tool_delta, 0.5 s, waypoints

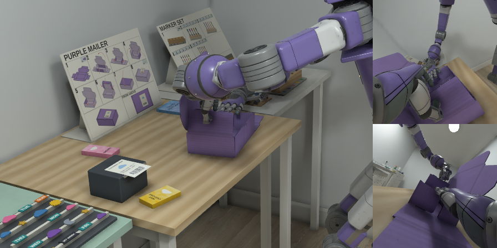R 115 770 1943, -16 78 -61, -37 -62 -69, 30, tips 49 104 79, 27 143 97, 4 154 102, -17 142 101. L 46 649 1754, 10 96 26, -34 27 -90, 21, tips 17 -21 107, 17 -72 107, 6 -44 74, -10 -40 66. Base. Camera 1548, -2 36 93, 100 5 0

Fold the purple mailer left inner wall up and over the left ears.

R501492509502502502503t504497503i500500500m500500500r497497502 L499513496498500500499t500500500i500500500m500500500r500500500 B500500500
